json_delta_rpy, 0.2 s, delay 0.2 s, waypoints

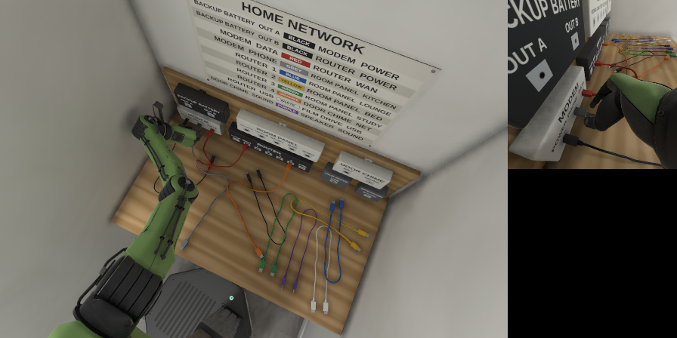R 356 -644 881, 15 -52 -84, -99 -11 -11, 12, tips 15 28 124, 15 67 126, 6 43 73, -10 40 66. Base. Camera -133 -318 2063, 17 -26 -95, -84 -55 -1

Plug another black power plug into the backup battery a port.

{"arm": {"position": {"x": -24.0, "y": 40.4, "z": 34.5}, "rotation": {"roll": -4.9, "pitch": 2.6, "yaw": 2.8}, "thumb": {"thumb_x": -0.1, "thumb_y": -0.5, "thumb_z": -0.1}, "index": {"index_x": -0.2, "index_y": -0.7, "index_z": -0.1}, "middle": {"middle_x": 0.1, "middle_y": 0.3, "middle_z": 0.9}, "ring": {"ring_x": 0.0, "ring_y": 0.0, "ring_z": 0.1}}}
